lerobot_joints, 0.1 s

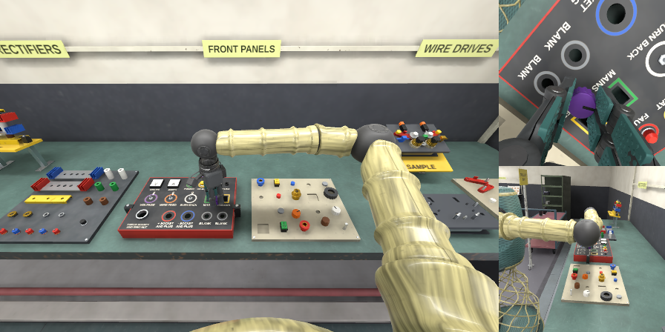R joints 92 32 89 113 -88 -90 -25, 632 5 900, -1 0 -100, 96 28 -1, 27. Torso joints 569. Base. Head -12 38. Camera 123 -18 1433, 77 -16 -61, -21 -98 0
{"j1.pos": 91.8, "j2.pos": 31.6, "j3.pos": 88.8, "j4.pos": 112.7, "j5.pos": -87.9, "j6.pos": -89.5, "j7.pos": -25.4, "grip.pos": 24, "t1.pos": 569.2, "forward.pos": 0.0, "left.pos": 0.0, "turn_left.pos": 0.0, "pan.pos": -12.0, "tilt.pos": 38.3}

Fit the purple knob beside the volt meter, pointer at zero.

{"j1.pos": 91.0, "j2.pos": 26.0, "j3.pos": 89.3, "j4.pos": 107.9, "j5.pos": -89.1, "j6.pos": -89.8, "j7.pos": -19.7, "grip.pos": 0, "t1.pos": 575.6, "forward.pos": 0.0, "left.pos": -0.1, "turn_left.pos": 0.0, "pan.pos": -11.9, "tilt.pos": 38.3}
